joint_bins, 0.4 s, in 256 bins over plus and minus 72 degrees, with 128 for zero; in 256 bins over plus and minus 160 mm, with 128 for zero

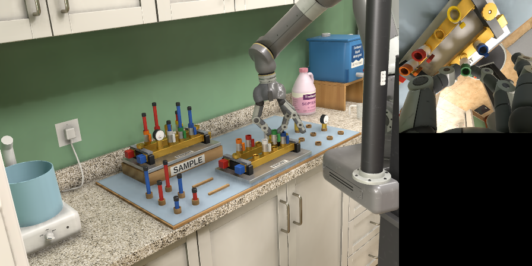R joints -22 10 7 118 -23 65 125, 434 192 1022, -3 -8 -100, -34 -94 9, 14, tips 0 -20 174, 30 95 176, 0 18 177, -30 96 176. Torso joints 752. Camera -887 789 1502, 92 -23 -31, -27 -96 -9

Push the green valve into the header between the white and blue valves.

130 129 128 130 132 123 125 0 128 128 128 128 128 128 128 128 128 128 128 128 128
